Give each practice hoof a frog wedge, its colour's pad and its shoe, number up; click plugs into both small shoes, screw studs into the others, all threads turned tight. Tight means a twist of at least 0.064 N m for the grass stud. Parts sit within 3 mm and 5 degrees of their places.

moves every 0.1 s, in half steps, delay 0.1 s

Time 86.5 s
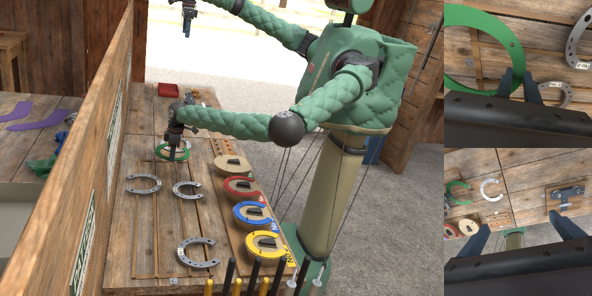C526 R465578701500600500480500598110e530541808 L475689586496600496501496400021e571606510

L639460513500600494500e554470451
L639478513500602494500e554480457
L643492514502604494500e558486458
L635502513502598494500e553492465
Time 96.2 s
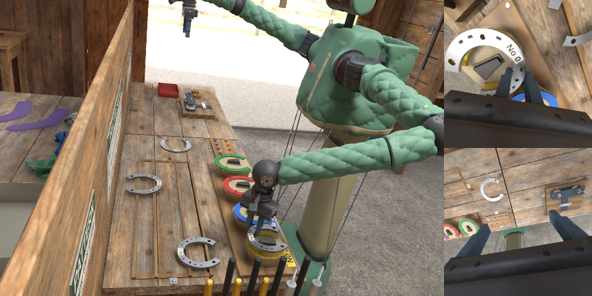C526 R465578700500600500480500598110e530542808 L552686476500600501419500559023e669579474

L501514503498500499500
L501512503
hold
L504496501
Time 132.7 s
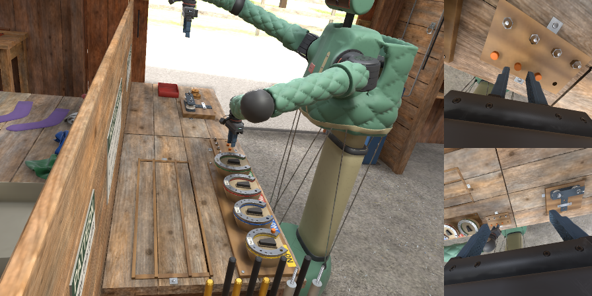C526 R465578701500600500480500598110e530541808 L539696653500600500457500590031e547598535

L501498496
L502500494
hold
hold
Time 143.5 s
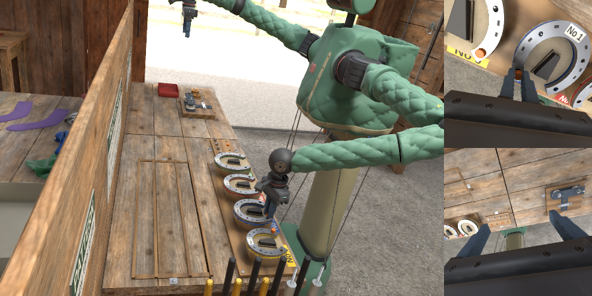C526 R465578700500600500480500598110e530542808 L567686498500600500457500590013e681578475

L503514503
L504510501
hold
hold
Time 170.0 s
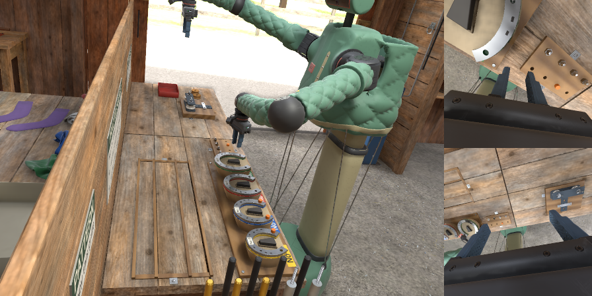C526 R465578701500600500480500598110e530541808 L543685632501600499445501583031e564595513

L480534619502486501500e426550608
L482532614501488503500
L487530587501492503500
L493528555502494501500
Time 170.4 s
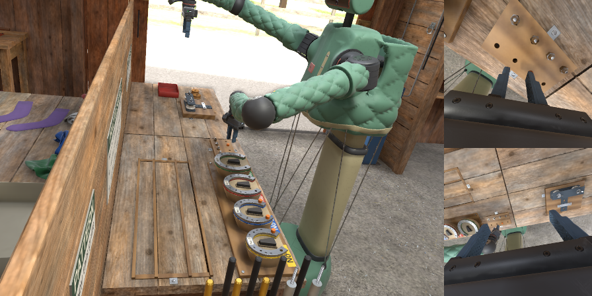C526 R464579701500600500480500598110e530541808 L538692658500600500437501578031e548605537

L497516523
hold
hold
hold
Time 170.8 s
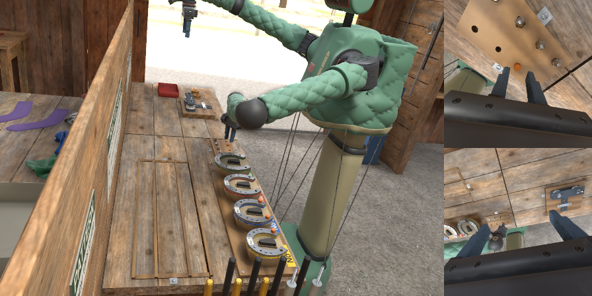C526 R465578701500600500480500598110e530541808 L537696665500600500435500576031e545610544

hold
L502498501
L503498499
L503500497
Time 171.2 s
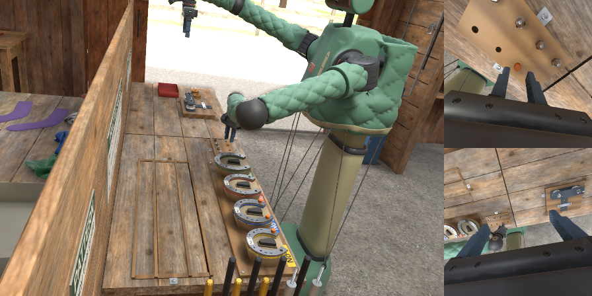C526 R465578701500600500480500598110e530541808 L537696665500600500435500576031e545610544

hold
L503498497
hold
hold
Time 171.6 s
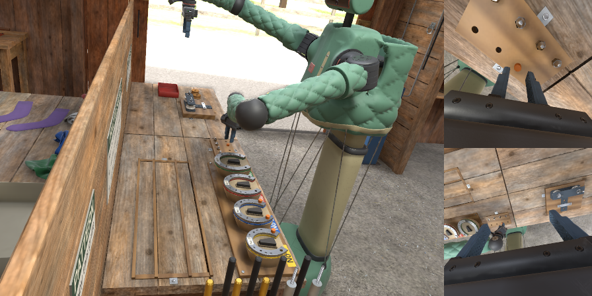C526 R465579701500600500480500598110e530541808 L537696665500600500435500576031e545610544

L503512499
L503526499
L503532497
L503528497
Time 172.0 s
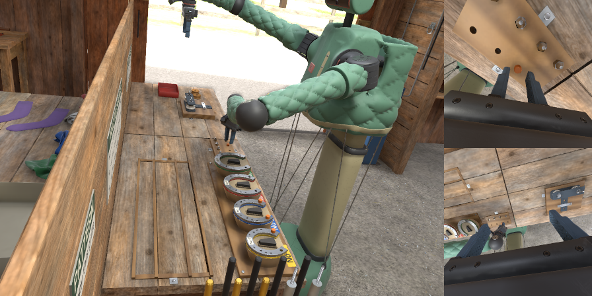C526 R465578701500600500480500598110e530541808 L537699665500600500435500576031e545612544

L503516499
hold
hold
L503496499500500500469
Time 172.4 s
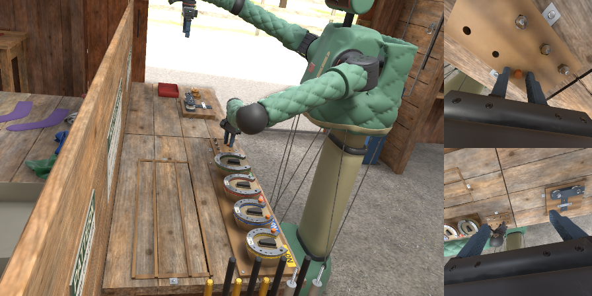C526 R465578701500600500480500598110e530541808 L537703665500600500435500576031e546614544

hold
L501498498
hold
hold
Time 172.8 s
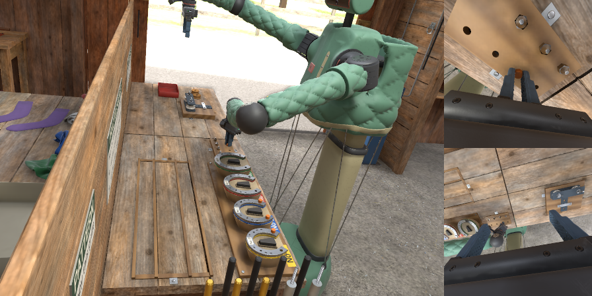C526 R465578701500600500480500598110e530541808 L537703665500600500435500576014e546614544

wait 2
L503474499
L504450491
L510438454
L519444415
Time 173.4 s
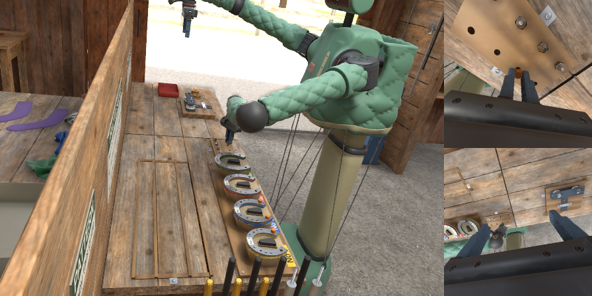C526 R464579701500600500480500598110e530541808 L537698665500600500435500576013e546611543

L524450387
L526456377e569448394
L525458372
L524460372
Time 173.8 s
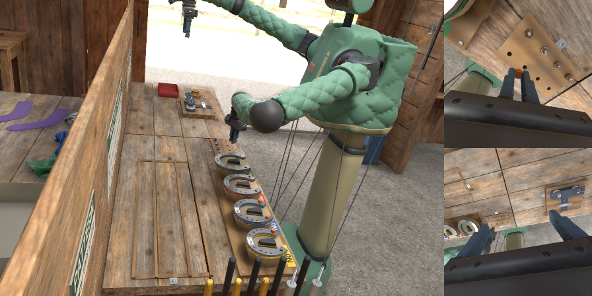C526 R465578700500600500480500598110e530541808 L541688644500600501435499576013e557601523

L525466372
L525472372e609460406
L524480370e616458411
L525488368e623466420
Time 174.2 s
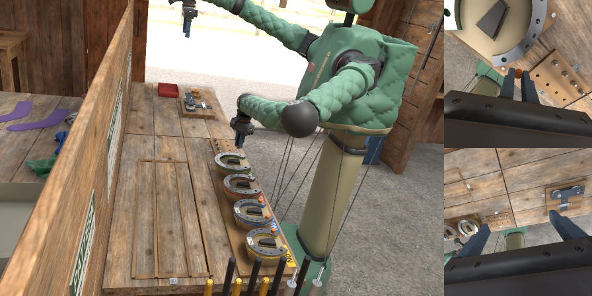C526 R465578701500600500480500598110e530541808 L546681616500600501435500576013e579591500

L527492369e628472428
L527492369e630474438
L525494368e631476447
L524494370
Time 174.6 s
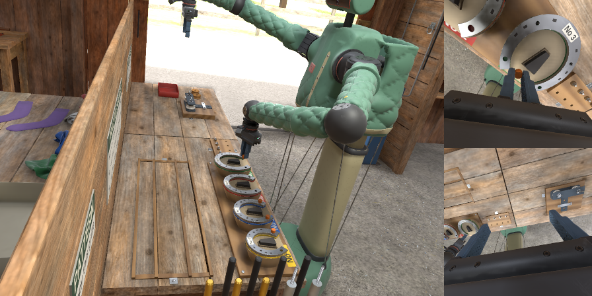C526 R465578700500600500480500598110e530541808 L551679588500600501435500576013e609584483

L525494368
L526492370
L525492372
L524492372
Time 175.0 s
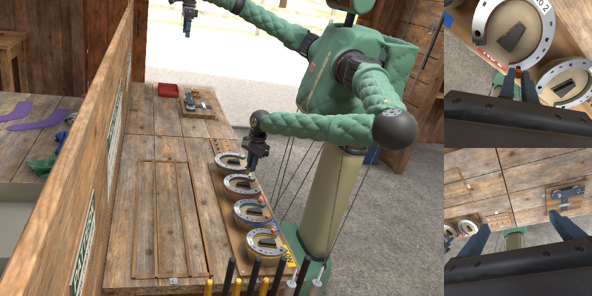C526 R465578700500600500480500598110e530541808 L555678564500600501435499576013e639581475

L524494370
L524494370
L524494370
L525494372
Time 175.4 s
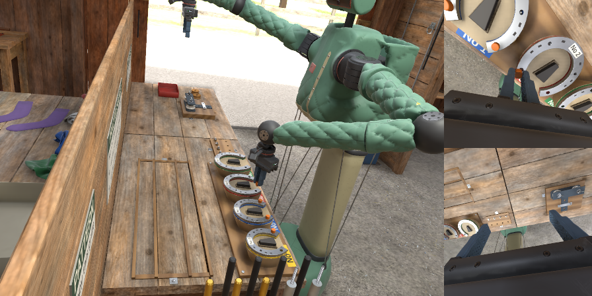C526 R465578700500600500480500598110e530541808 L561677533500600501435499576013e664578474

L524494370
L524496372
L525496368
L527498369e536502508
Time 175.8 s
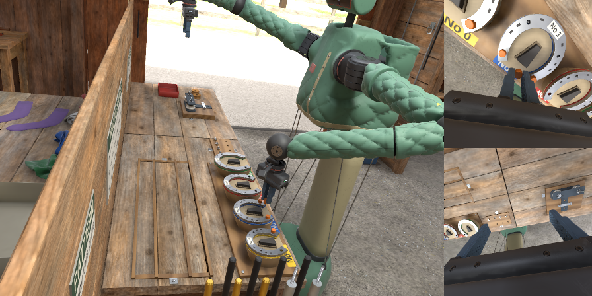C526 R465578700500600500480500598110e530541808 L565677505500600501435499576013e680577475

L525496374e527506507
L524496370e517504507
L524500376e503502503
L521508388
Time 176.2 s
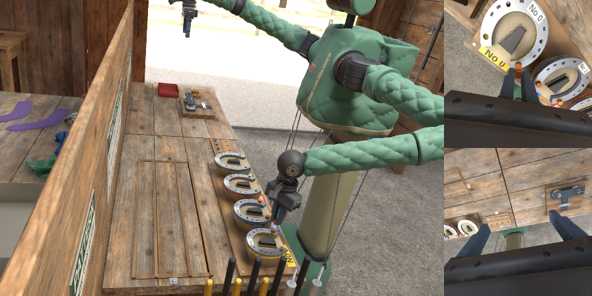C526 R465578700500600500480500598110e530542808 L571677477500600501435499576013e690577477

L515526424
L508536464
L504526491
hold
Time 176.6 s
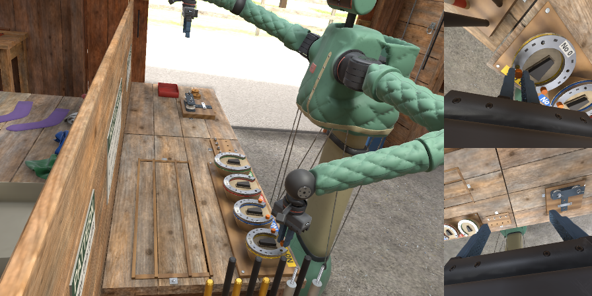C526 R465578700500600500480500598110e530541808 L574682459500600501435500576013e689577477

hold
hold
L501496503
hold
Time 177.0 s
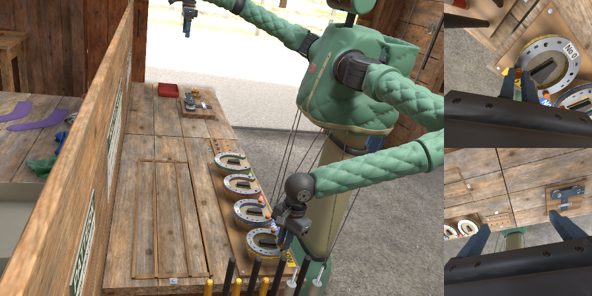C526 R465578700500600500480500598110e530541808 L574684459500600500435500576013e689577477

L499496504
hold
hold
hold
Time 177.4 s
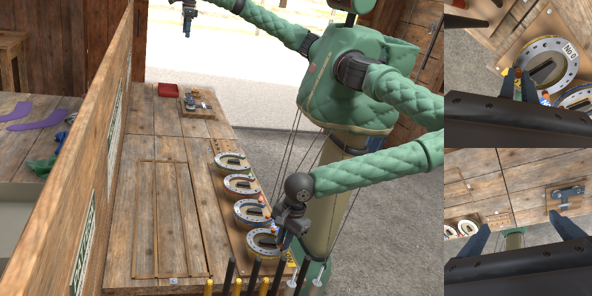C526 R465578700500600500480500598110e530541808 L574684459500600500435500576013e689577477

L504502506
L506508507
L504514506
L503516503
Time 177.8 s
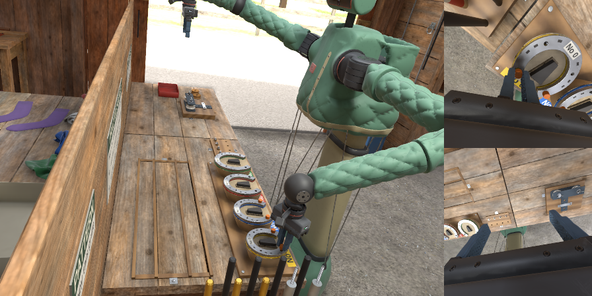C526 R465578700500600500480500598110e530541808 L574686460500600500435500576013e689577477

hold
L502500501
hold
hold
L501498503499500502510
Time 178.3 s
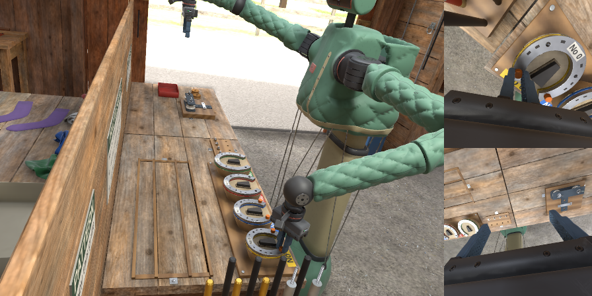C526 R465578700500600500480500598110e530541808 L574687460500600500435500576013e687577477

L501498503499500502508
hold
hold
L501494503
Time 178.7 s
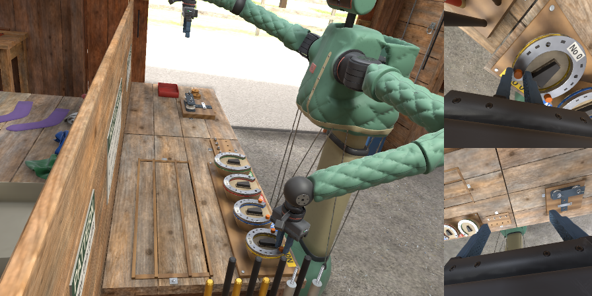C526 R465578700500600500480500598110e530541808 L574688460500600500435500576021e688577477

L502480501
L502468501
L502474501
L501490503
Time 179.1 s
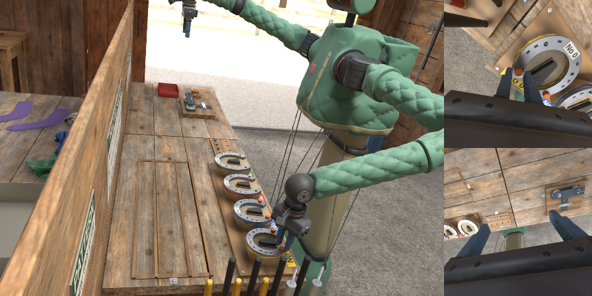C526 R465578700500600500480500598110e530541808 L574684460499600500435500576021e689577477

hold
L499498502500500500486
hold
hold
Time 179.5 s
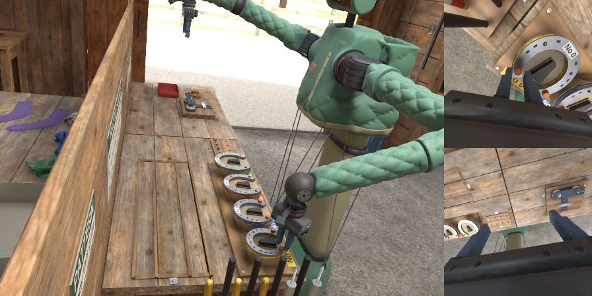C526 R465578700500600500480500598110e530541808 L574684460500600500435500576021e689577477

L503496503
hold
L503502503
L501506503
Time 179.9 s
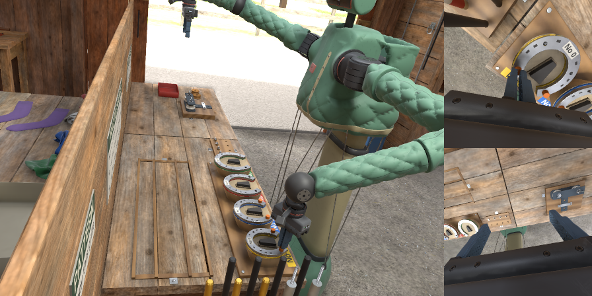C526 R465578700500600500480500598110e530541808 L574684460499600500435499576005e689577477

L501506503
L502502501
hold
hold
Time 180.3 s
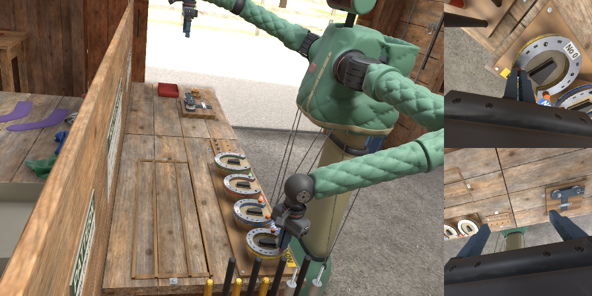C526 R465578700500600500480500598110e530541808 L574685460499600500435499576005e688577477

L502508501
L502514501
L502520501
L504526501
L504528501
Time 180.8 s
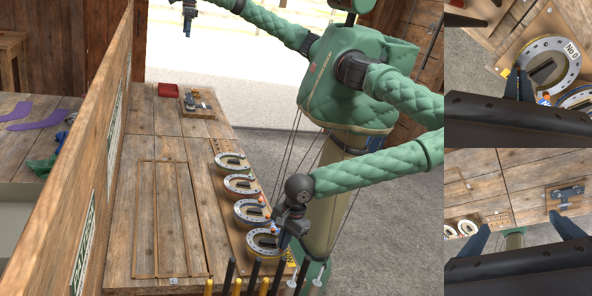C526 R465578700500600500480500598110e529541808 L574685460499600500435500576005e688577477

L504526501501500498500
L504520501
L504514501
L504508501
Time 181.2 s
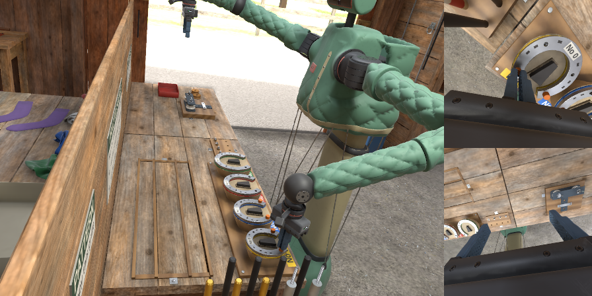C526 R465579701500600500480500598110e529541807 L574685460500600499435501576005e687577477

L504504501
hold
hold
hold
